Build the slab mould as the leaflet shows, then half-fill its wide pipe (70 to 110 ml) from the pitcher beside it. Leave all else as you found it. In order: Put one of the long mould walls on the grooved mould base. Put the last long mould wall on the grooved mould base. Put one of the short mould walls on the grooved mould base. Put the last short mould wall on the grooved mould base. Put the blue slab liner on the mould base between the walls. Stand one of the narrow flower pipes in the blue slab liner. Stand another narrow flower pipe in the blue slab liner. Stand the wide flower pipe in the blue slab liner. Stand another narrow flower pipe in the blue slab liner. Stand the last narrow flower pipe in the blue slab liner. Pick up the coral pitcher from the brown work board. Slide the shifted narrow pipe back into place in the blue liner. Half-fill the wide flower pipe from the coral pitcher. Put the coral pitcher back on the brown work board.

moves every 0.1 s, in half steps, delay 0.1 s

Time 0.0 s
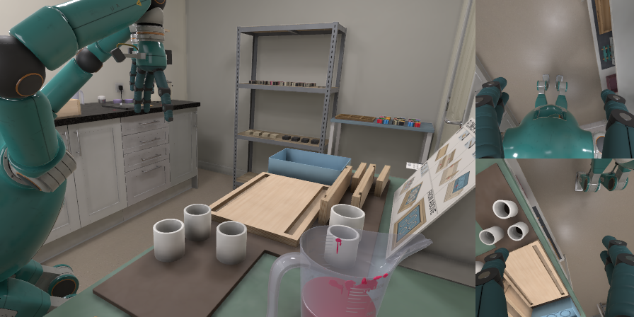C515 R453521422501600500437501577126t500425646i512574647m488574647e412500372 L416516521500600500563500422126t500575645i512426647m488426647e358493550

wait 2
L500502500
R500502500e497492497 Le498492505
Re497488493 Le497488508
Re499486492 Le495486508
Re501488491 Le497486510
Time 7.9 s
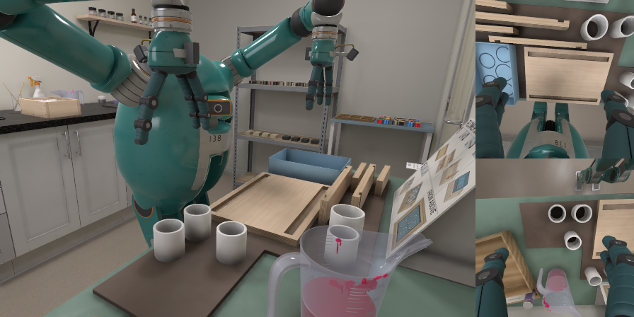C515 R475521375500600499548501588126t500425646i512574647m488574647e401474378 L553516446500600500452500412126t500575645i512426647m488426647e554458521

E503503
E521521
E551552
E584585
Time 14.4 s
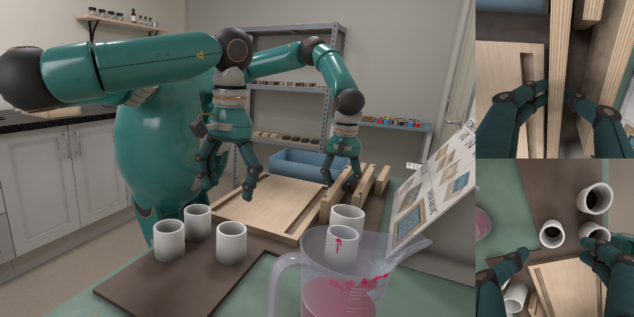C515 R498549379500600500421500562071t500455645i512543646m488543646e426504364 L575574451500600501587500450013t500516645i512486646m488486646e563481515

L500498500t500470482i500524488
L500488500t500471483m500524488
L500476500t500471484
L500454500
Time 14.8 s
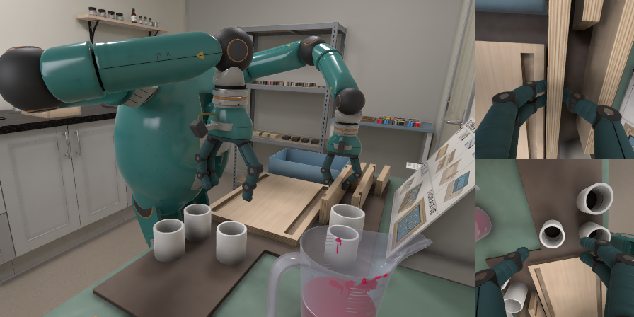C515 R498549379500600500421500562071t500455645i512543646m488543646e426504364 L575572451500600501587500450012t500515644i512487646m488487646e563480516

L499434498e488460511
L498420497e486454511
L491420492e485458506
L465446473e482474483
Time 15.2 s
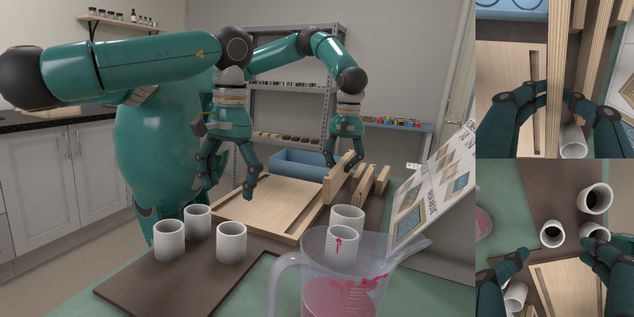C515 R498549379500600500421500562071t500455645i512543646m488543646e426504364 L574557450500600500587500450012t500515644i512486646m488487646e561472518

L440468450501500502500e473484460
L423486437502500503500
L424496434502500503500
L427516439501500504500
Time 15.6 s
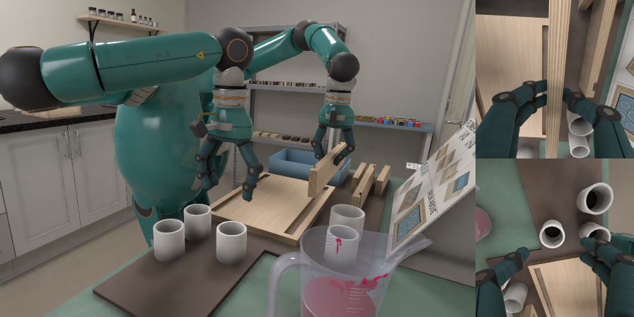C515 R498549379500600500421500562071t500455645i512543646m488543646e426504364 L560553438499600502587502450012t500515644i512487646m488487646e554470507

L439536451
L463554470
L487562490
L500550500
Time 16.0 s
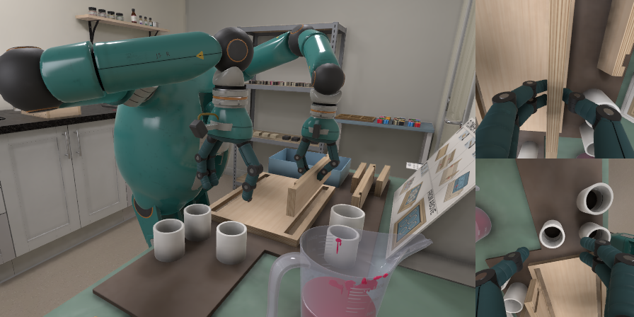C515 R498549379500600500421500562071t500455645i512543646m488543646e426504364 L551563431497600502587503450012t500515644i512487646m488487646e551477499

L501530502
L501512502500500500500
L500504500
hold
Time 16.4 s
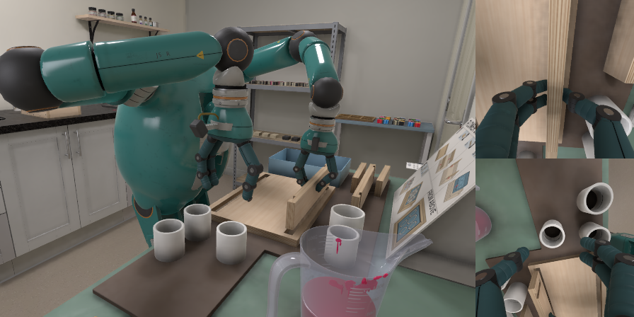C515 R498549379500600500421500562071t500455645i512543646m488543646e426504364 L551568431497600502587503450012t500515644i512487646m488487646e551479498

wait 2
L501500502503500498500
L500504503506500498500
L498506501
L498508501
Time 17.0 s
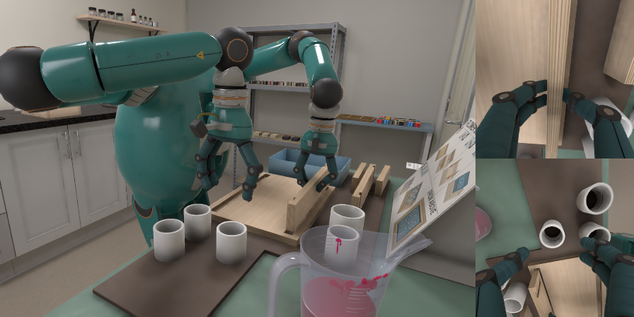C515 R498549379500600500421500562071t500455645i512543646m488543646e426504364 L551568431498600505587504450012t500515644i512487646m488487646e551480497

L503506500
L502504499
L500502500
L496502501
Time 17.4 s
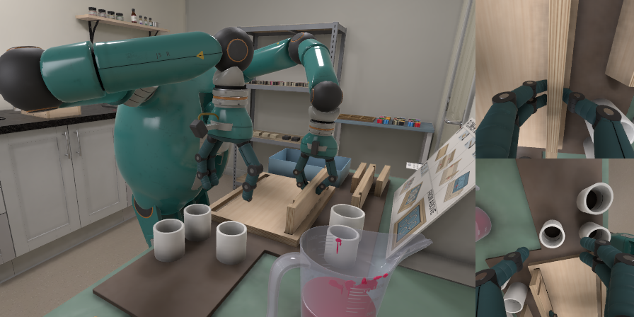C515 R498549379500600500421500562071t500455645i512543646m488543646e426504364 L552570431498600505587504450012t500515644i512486646m488487646e551481497

L496502498
L497502492
L498506494
L498508497498500501500
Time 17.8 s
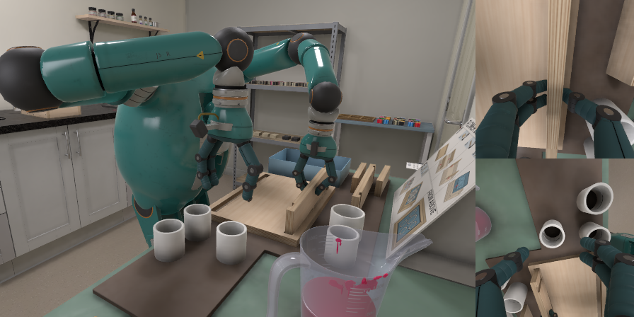C515 R498549379500600500421500562071t500455645i512543646m488543646e426504364 L551570431498600505587504450011t500515644i512487646m488487646e550482496

R500500500 L500512500496500501500
L501516502
L501516502498500501500
L500514500
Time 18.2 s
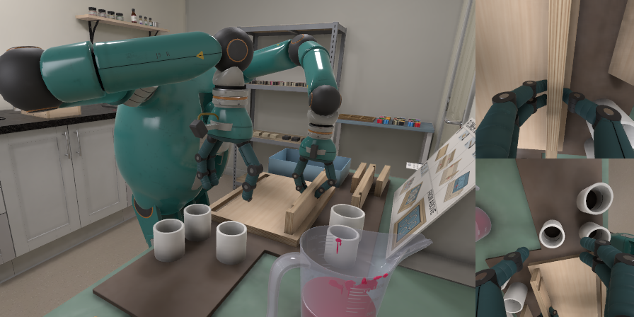C515 R498549379500600500421500562071t500455645i512543646m488543646e426504364 L551573431498600503587503450011t500515644i512487646m488487646e551483497

L500510500
L500512500
hold
hold
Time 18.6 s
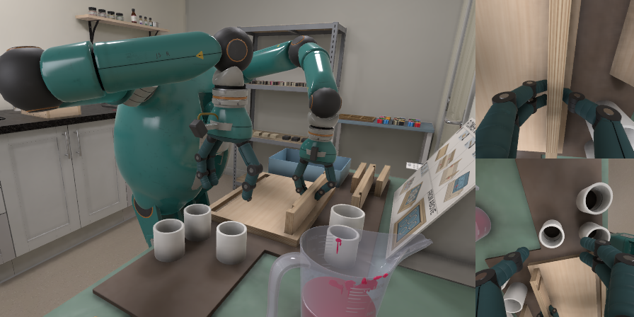C515 R498549379500600500421500562071t500455645i512543646m488543646e426504364 L551573431497600503587504450011t500515644i512487646m488487646e551483497

L501512502
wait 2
L500508500t500485494i500513495m500513495
L500502500t500499500i500501500m500501500
Lt500501500i500499500m500499500
L501500502t500502500i500498500m500498500
L501490502t500503500i500497500m500497500
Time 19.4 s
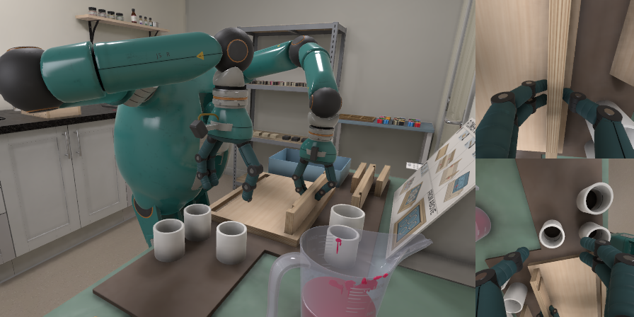C515 R498549379500600500421500562071t500455645i512543646m488543646e426504364 L551573431497600503587504450016t500517644i512484646m488484646e551483497

L500478500t500503500i500497500m500497500
L500456500t500503500i500497500m500497500
L505442504i500496500m500496500
L530444517t500502501
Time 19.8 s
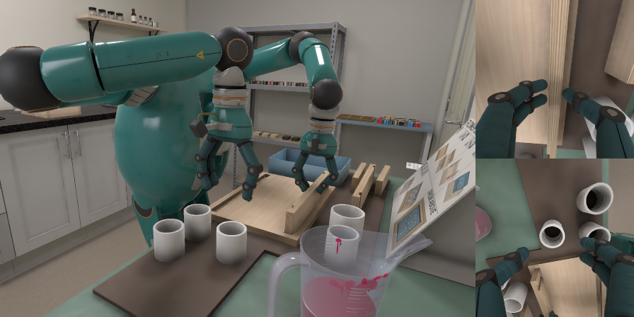C515 R498549379500600500421500562071t500455645i512543646m488543646e426504364 L552565431498600503587503450023t500521644i512481646m488481646e551478499

L561458535500500500500m500497500
L579478546499500498500t500502501e527484547
L587492550i500499500
L590500550499502498500
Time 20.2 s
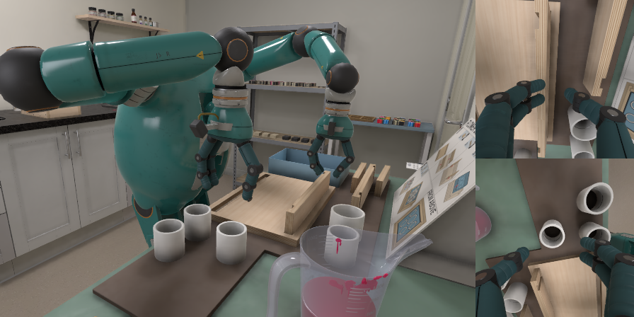C515 R498549379500600500421500562071t500455645i512543646m488543646e426504364 L567559440498600502587503450027t500523645i512479646m488478646e557475508

L590500550499502498500
L588502552499500498500
L587502550498500497500
L577502543
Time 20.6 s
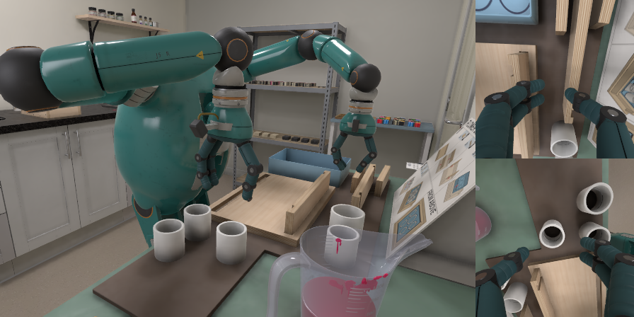C515 R498549379500600500421500562071t500455645i512543646m488543646e426504364 L586559451499600500586501450028t500523646i512478646m488478646e563477517

L562500533
L542500523
L528500517
L513500508
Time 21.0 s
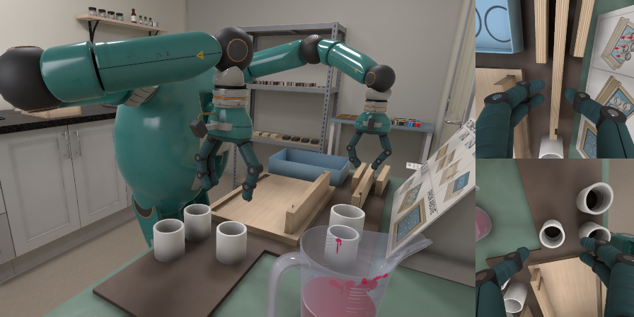C515 R498549379500600500421500562071t500455645i512543646m488543646e426504364 L596559456500600500586500449028t500523646i512478646m488478646e565480521

hold
hold
L500502500
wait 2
L500508500
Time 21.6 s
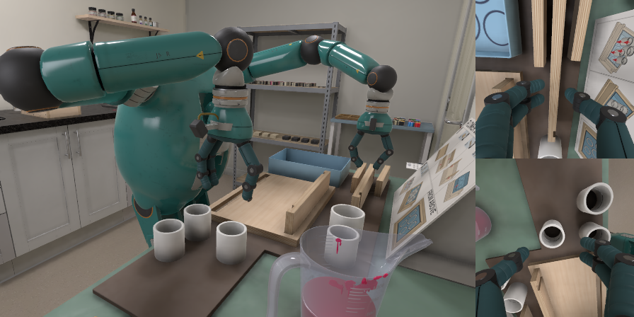C515 R498549379500600500421500562071t500455645i512543646m488543646e426504364 L597559457500600500586500449028t500523646i512478646m488478646e565480521

L500518500
L500536500
L500548500499502498500
L500554500
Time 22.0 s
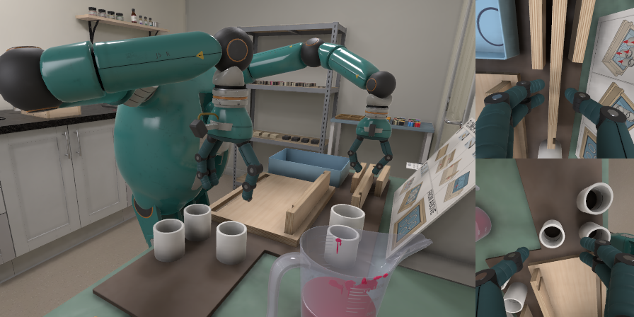C515 R498549379500600500421500562071t500455645i512543646m488543646e426504364 L597566457500600500586500449028t500523646i512478646m488478646e566484520

L500548500500500500500
L500536500
L500524500
L500512500
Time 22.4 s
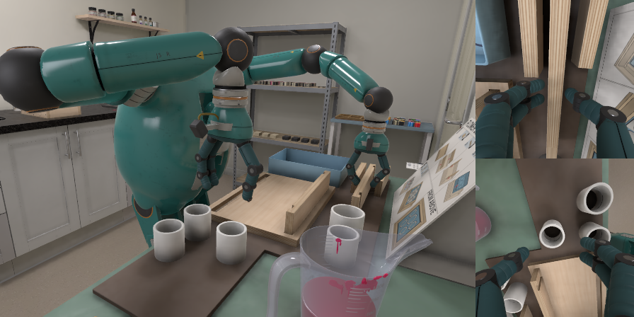C515 R498549379500600500421500562071t500455645i512543646m488543646e426504364 L597574457500600500586500449028t500523646i512478646m488478646e566488519

hold
hold
Lt500496500i500504500m500504500
Lt500495500i500505500
Lt500495500m500504500
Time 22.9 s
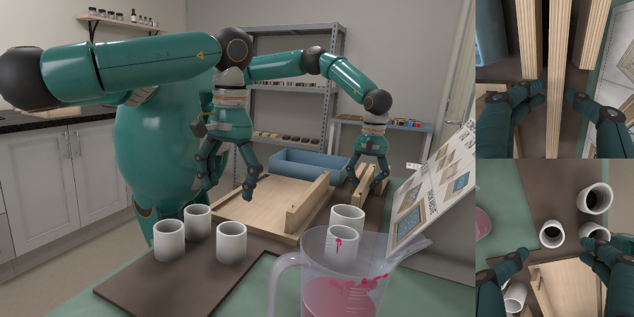C515 R498549379500600500421500562071t500455645i512543646m488543646e426504364 L597574457500600500586500449023t500520646i512481647m488480646e566488519

Lt500495500i500505500m500505500
Lt500495500i500505500
Lt500497500i500505500m500505500
Li500501500m500501500
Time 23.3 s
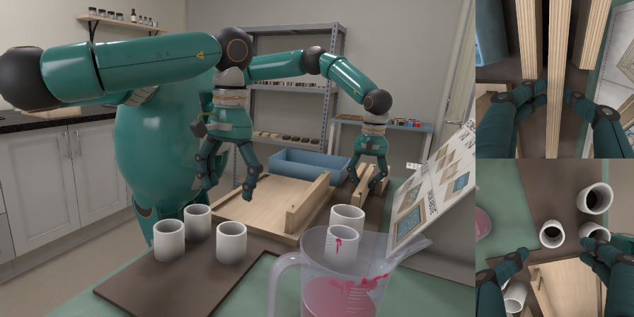C515 R498549379500600500421500562071t500455645i512543646m488543646e426504364 L597574457500600500586500449015t500517646i512485647m488484647e566488519

Lt500487494i500510496m500509496
Lt500475487i500518492m500518492
Lt500467480i500525487m500524488
L500498500t500469481
L500488500i500525487m500525488
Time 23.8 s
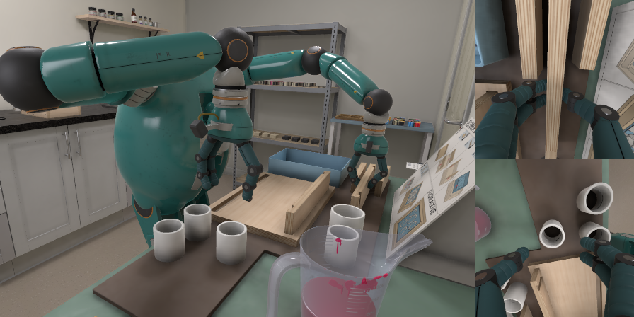C515 R498549379500600500421500562071t500455645i512543646m488543646e426504364 L597574457500600500586500449012t500514645i512485646m488485646e567489519

L500474500t500470482
L499454498i500526487
L499434498e491458504
L497418500
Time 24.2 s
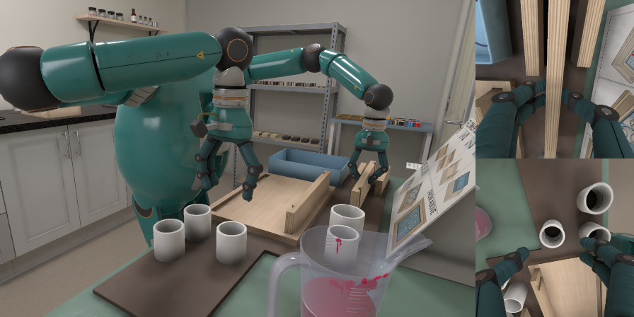C515 R498549379500600500421500562071t500455645i512543646m488543646e426504364 L597568457500600500586500449011t500514644i512485646m488485646e566483520

L486418501
L452444499
L418470496
L398490496501500502500
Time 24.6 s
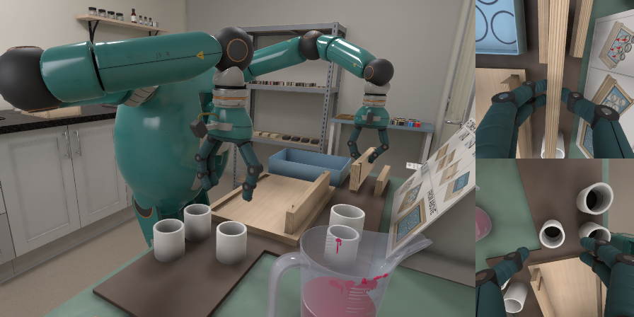C515 R498549379500600500421500562071t500455645i512543646m488543646e426504364 L590554456500600500586500449011t500514644i512485646m488485646e563472524

L396496498
L396498498
L393498497502498503500
L393498497e476466485
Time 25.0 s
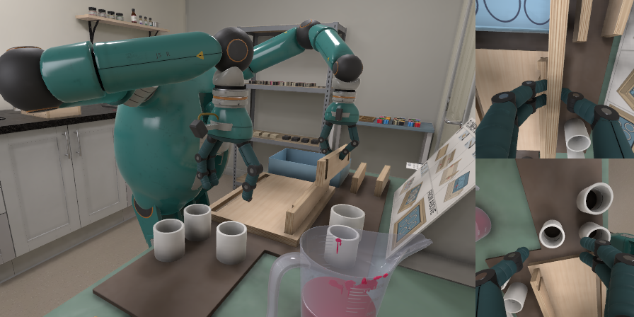C515 R498549379500600500421500562071t500455645i512543646m488543646e426504364 L567553456500600500586500449011t500514644i512485646m488485646e560465524

L395500496e473468480
L396500498500500503500e472470479
L395496496
L394500499502500503500
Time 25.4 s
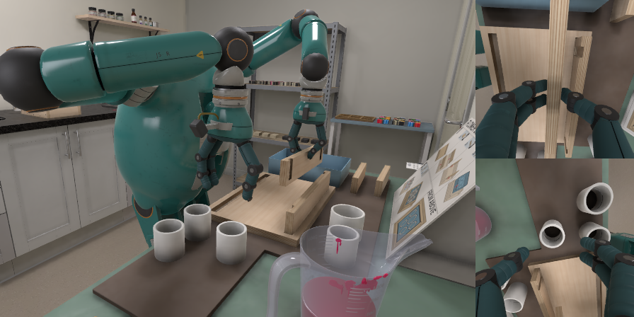C515 R498548379500600500421500562071t500455645i512543646m488543646e426504364 L545553455499600501586501450011t500514644i512485646m488485646e553458519

L393498497
L395498496
L396500498500500503500
L404516499
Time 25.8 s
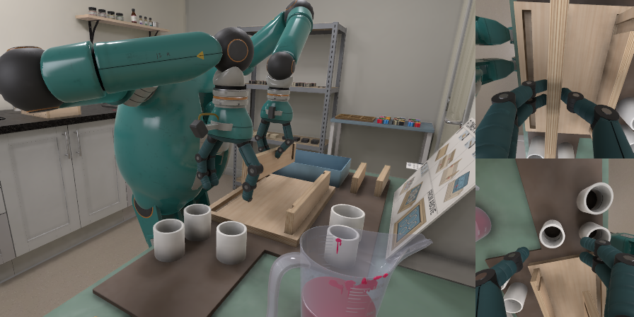C515 R498549379500600500421500562071t500455645i512543646m488543646e426504364 L522553455498600502586502450011t500514644i512485646m488485646e545453511

L419534498t500471483
L452552499501500502500
L484562499
L500552500
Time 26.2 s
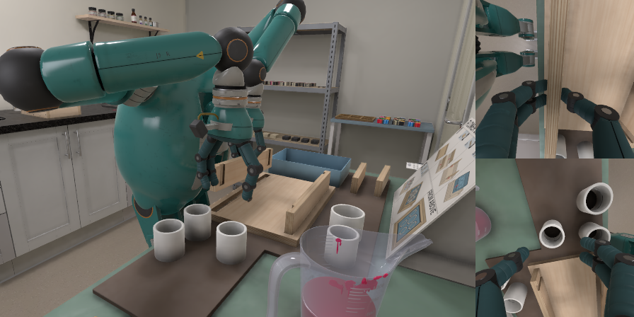C515 R498549379500600500421500562071t500455645i512543646m488543646e426504364 L508562454497600502587503450011t500514644i512485646m488485646e540456501

L501532502
L500514500
L500504500
hold
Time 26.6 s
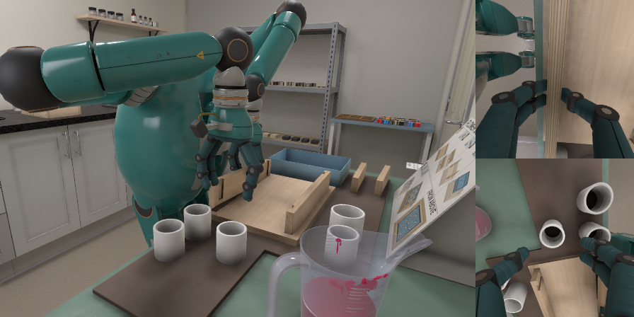C515 R498549379500600500421500562071t500455645i512543646m488543646e426504364 L508568454497600502587503450011t500514644i512485646m488485646e539459499

hold
hold
L503498500506498498500
L503496500510498497500
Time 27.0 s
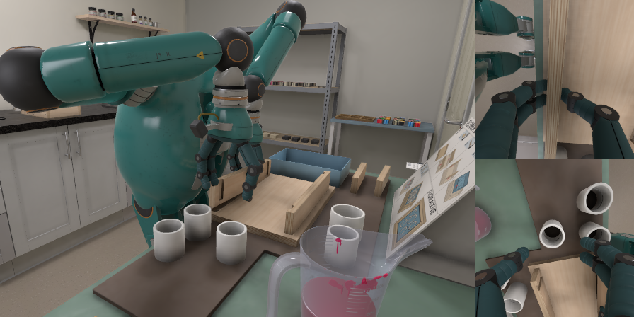C515 R498549379500600500421500562071t500455645i512543646m488543646e426504364 L508568455497600502587504450011t500514644i512485646m488485646e539459498

L503496500509500498500
L501496502504500499500
L501498502
hold
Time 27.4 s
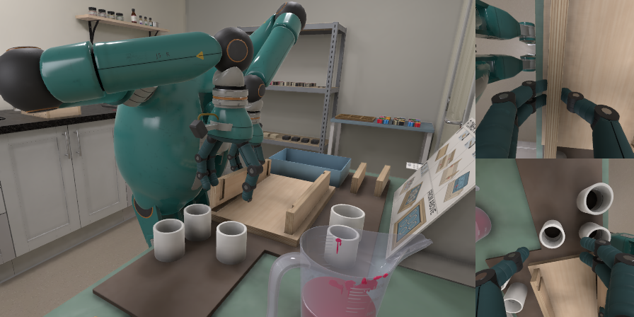C515 R498549379500600500421500562071t500455645i512543646m488543646e426504364 L508568454498600507587505451012t500514644i512485646m488485646e539460498

L501498502502500499500
L501494502509500496500
L501492504516500491500
L501496504512500493500
L500502500
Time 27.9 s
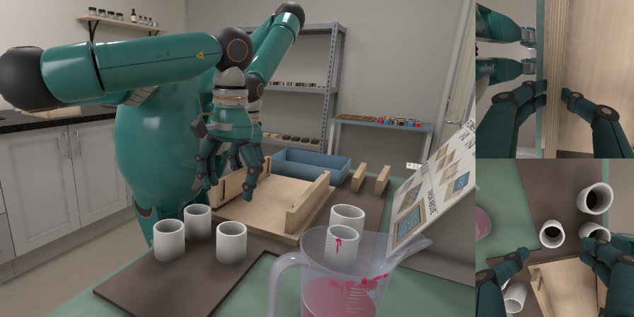C515 R498549379500600500421500562071t500455645i512543646m488543646e426504364 L509567455502599514587505451011t500514644i512485646m488485646e537460495

L502506499
L502506499
L499504498
L496502501
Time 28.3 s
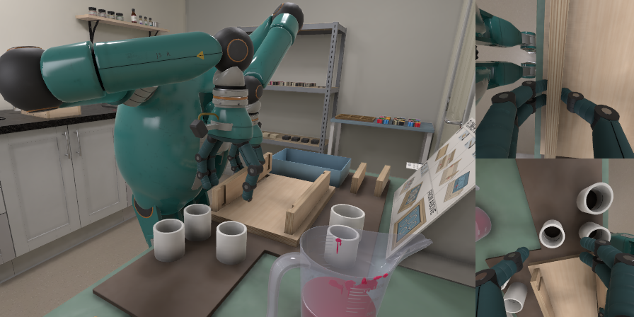C515 R498549379500600500421500562071t500455645i512543646m488543646e426504364 L509568455502599515587505451011t500514644i512485646m488485646e537461494

L496502498
L497502492t500471484i500527486m500526487
L498504494
L499506498498500501500
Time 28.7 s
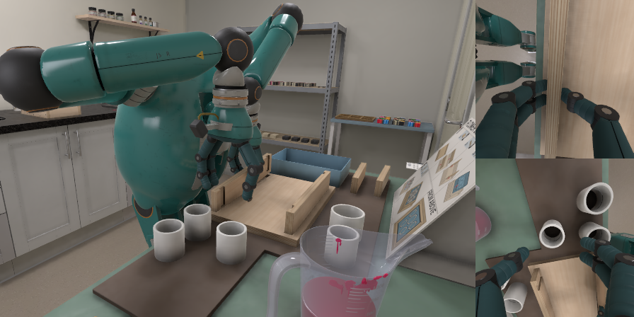C515 R498549379500600500421500562071t500455645i512543646m488543646e426504364 L508569454502599515587505451011t500514645i512485646m488485646e536462493

L500510503497500502500
L501512504
L501514502
L502518503500500500500
